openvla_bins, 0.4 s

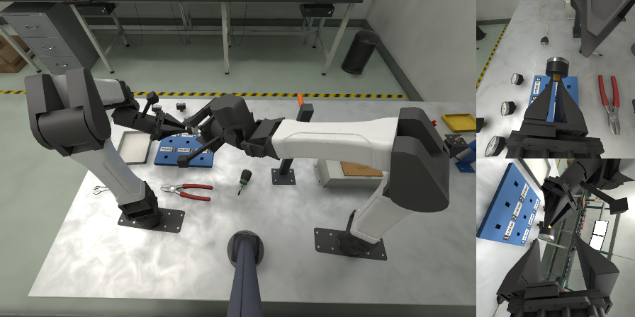R -132 -79 579, -62 -33 72, -41 -64 -65, 64. L -170 -96 646, 86 23 45, -8 94 -32, 10. Camera 632, 0 -54 -84

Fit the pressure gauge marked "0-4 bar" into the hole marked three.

125 148 134 118 114 146 218 127 138 118 100 132 101 22
